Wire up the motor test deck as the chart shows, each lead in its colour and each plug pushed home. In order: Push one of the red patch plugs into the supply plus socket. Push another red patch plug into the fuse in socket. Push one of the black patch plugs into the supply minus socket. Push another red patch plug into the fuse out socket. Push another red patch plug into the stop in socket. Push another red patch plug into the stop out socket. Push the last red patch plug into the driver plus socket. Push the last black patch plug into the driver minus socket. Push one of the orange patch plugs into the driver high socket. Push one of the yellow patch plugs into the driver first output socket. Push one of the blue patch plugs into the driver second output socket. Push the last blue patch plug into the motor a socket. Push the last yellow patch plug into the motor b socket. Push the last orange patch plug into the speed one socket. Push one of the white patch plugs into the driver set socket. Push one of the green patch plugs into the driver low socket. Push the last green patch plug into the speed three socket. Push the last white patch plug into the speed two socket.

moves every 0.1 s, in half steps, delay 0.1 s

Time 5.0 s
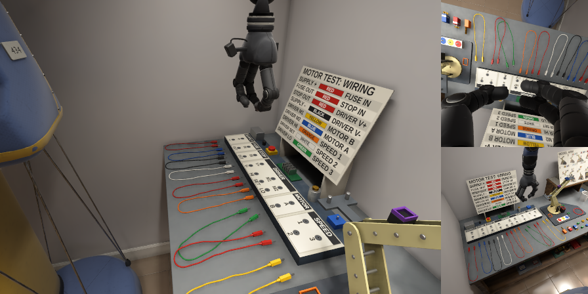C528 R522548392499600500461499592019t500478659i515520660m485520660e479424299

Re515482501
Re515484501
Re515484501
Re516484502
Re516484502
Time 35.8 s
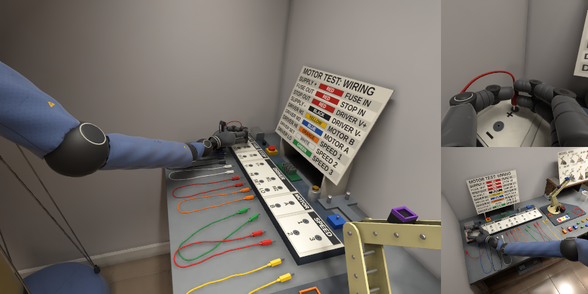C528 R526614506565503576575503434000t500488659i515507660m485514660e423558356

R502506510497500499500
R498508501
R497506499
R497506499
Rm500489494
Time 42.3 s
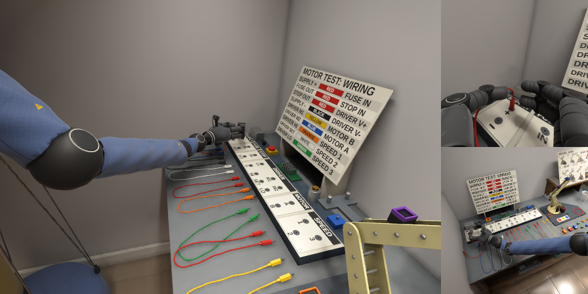C528 R519606499566506575575489435019t500478659i515520660m485520660e426555342

R492488501444494472500e555444481
R491490499442494473500e554442484
R489490500442492473500e551442489
R489488500441490474500e553438492
R487490501441488475500e551438498
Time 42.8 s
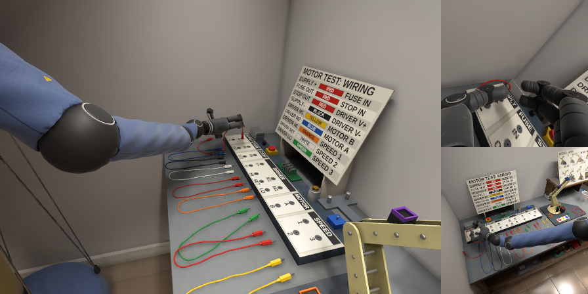C528 R518604499566523572570446453019t500478659i515520660m485520660e439542337

R485488501442486477500e548436503
R484490498440484478500e545436506
R485490499441482480500e544434513
R483490500441482480500e542436520
R481488501441480480500e538438526
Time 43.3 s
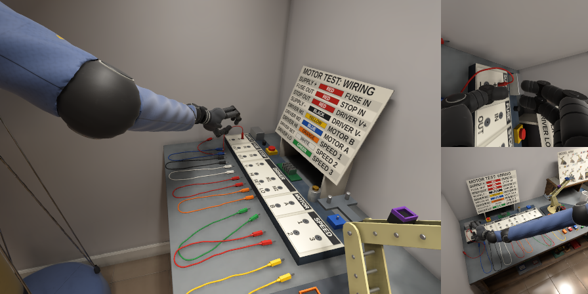C528 R514603498565543563557418497019t500478659i515520660m485520660e451526338

R478490500440478484500e533442530
R477490500441478486500e531444535
R477492500441476486500e525452544
R475492501440474489500e519460550
R473490502441474493500e515462556
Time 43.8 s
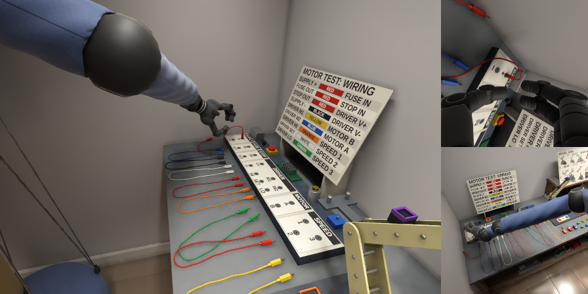C528 R509602497563560549536421550019t500478659i515520660m485520660e460511345

R470492501442472494500e512466564
R468494500441470497500e508470572
R466494500442470499500e503474580
R464494501443468503500e499474586
R461496500443466507500e497472591
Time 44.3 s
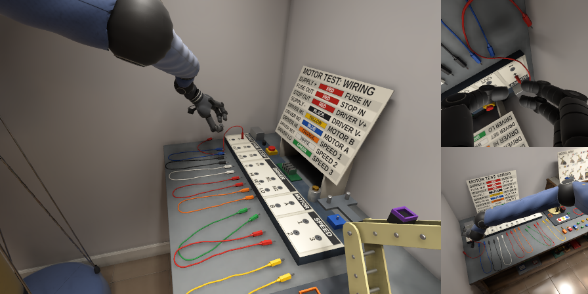C528 R501602495557577529508460591019t500478659i515520660m485520660e463501360

R457498499444466511500e495470592
R454500498447464514500e491470593
R452502497451462519500e489470588
R448504499454460526500
R445510497461460532500
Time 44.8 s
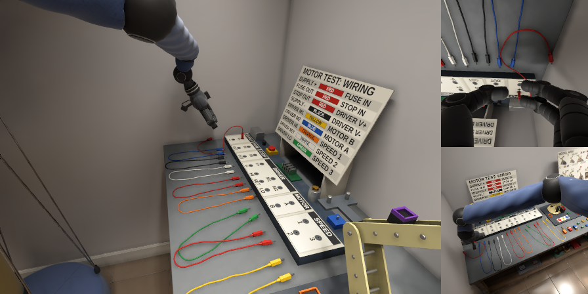C528 R491603493543590509475502597019t500478659i515520660m485520660e462493379

R445514497470460539500e493466559
R449520496483462545500e498472535
R459520499495466547500
R467526498501474540500
R478526500505486530500
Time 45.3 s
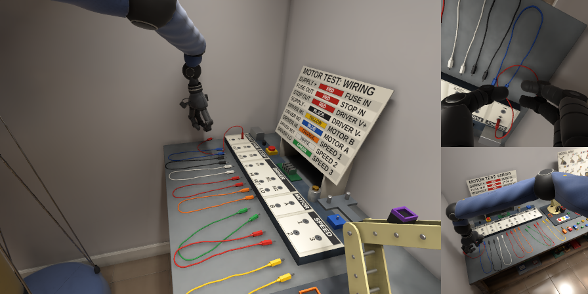C528 R479608492510599502441505581019t500478659i515520660m485520660e461487388

R486516503505494518500
hold
R495498504
hold
hold
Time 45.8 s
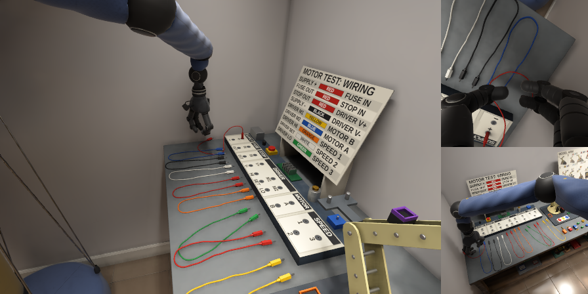C528 R477611492499600504437497578019t500478659i515520660m485520660e461490387

hold
R494494502500488500500t500502500i500499500
R492494507500474500500t500504499i500498499m500498499
R489504515500456500500t500501500i500499500m500499500
R485518521500444500500t500502499i500498499m500498499
R484534525499438498500t500503498i500497499m500497499
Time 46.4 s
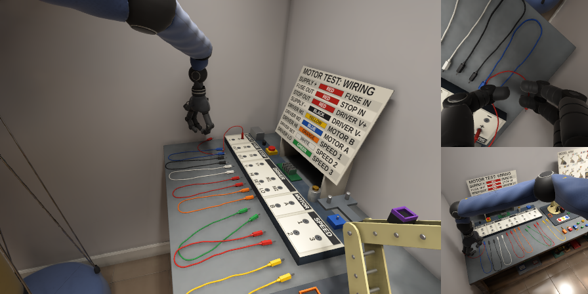C528 R475611493499600504424496565016t500481658i515519660m485519659e460489389

R483546528499436498500t500505498i500496499m500496499
R482550526500438500500t500501501i500498501m500499501
R485548521500442500500t500499501i500500501m500500501e475508552
R490540513500454500500t500497502m500501501
R493530509502466499500t500499501
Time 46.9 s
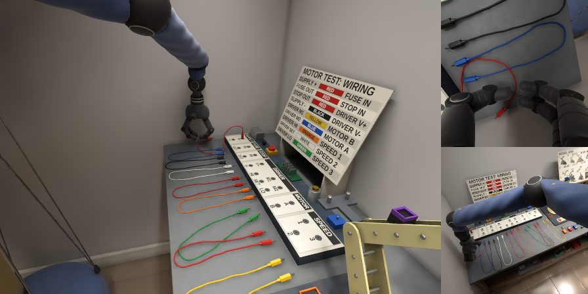C528 R472623499497600502401496516011t500483658i515516660m485516659e455490400

R497524503502482499500
R496524501
R496526501
R496526501
R496522501
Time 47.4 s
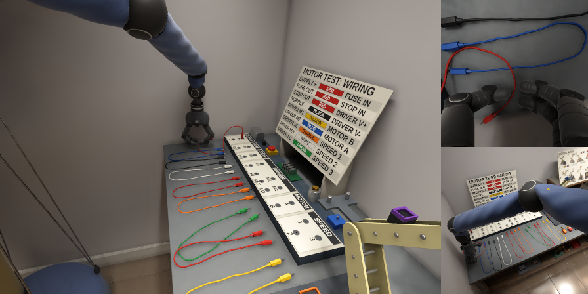C528 R471631500496600503400496500012t500482659i515517660m485517660e452493405

R497516499t500504500i500496500m500496500
R497508499t500505500i500495500
Rt500505500i500495500m500495500
Rt500504500i500495500m500495500
Rt500503500i500495500m500496500
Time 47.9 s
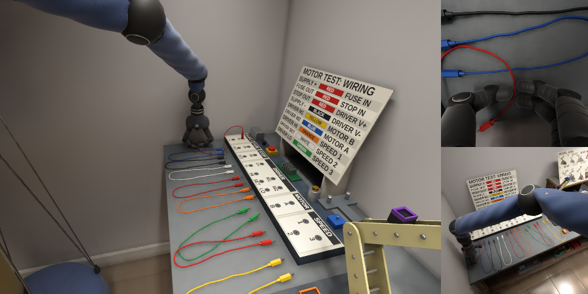C528 R471635500496600503400496500004t500486658i515513660m485513660e451495405

Rt500503500i500495500m500495500
Rt500503500i500495500m500495500
Rt500504500i500495500
Ri500495500m500495500
Rt500504500
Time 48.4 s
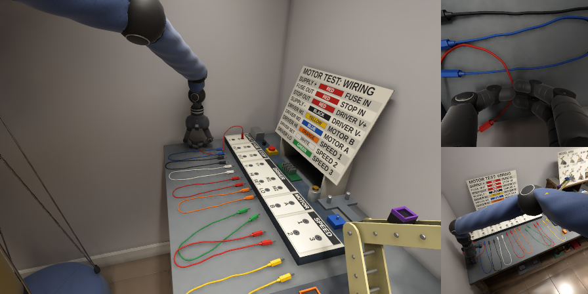C528 R471635500496600503400496500000t500490658i515507660m485507660e451495405

Rt500501499i500499499m500499499
Rt500503498i500497498m500497498
Rt500505496i500495497m500496497
Rt500506496i500494497m500495497
Rt500506497
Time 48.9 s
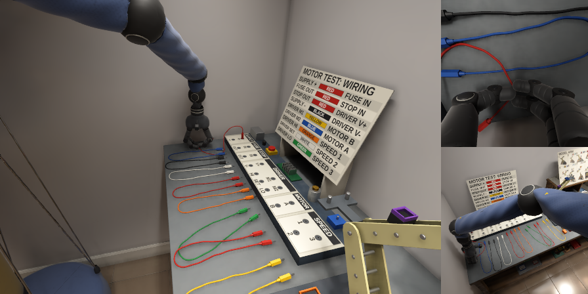C528 R471635500496600503400496500000t500491659i515506660m485505660e451495406

hold
hold
R497492499
R497484499
R498484501
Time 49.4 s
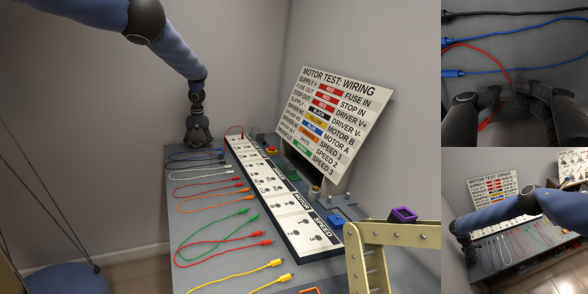C528 R471635500496600503400496500000t500491659i515506660m485505660e451495405

hold
hold
hold
R491492487499496498500
R482488470499492498500
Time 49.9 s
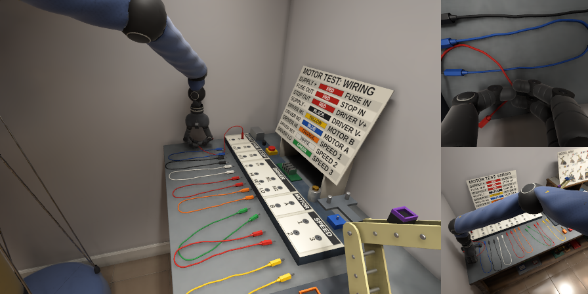C528 R471633500496600503400496500000t500491659i515506660m485505660e451494405

R475486452500482500500
R469490441499476503500
R470500434498472501500
R476510437498472501500
R481514450498480501500e512494470
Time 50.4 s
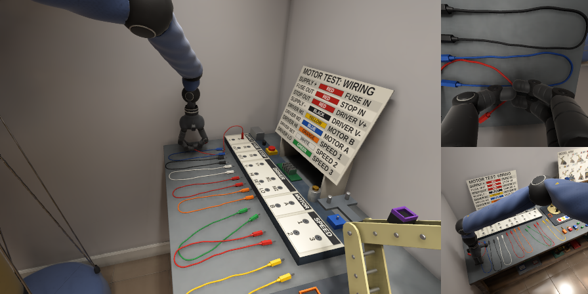C528 R466631490497600502401497486000t500491659i515506660m485505660e458490392

R486512465500488500500
R492506479500494500500
Rm500496498
R496498501t500500498i500500499m500502499
Rt500490500i500511500m500512500
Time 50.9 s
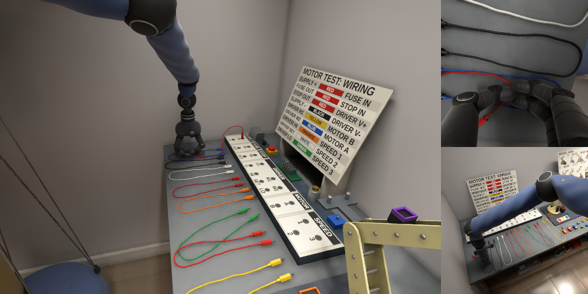C528 R463634479497600501404497473000t500491659i515506660m485505660e461489386

Rt500484500i500518500m500518500
Rt500484501i500518501m500518501
Ri500511500
Rm500505500
hold
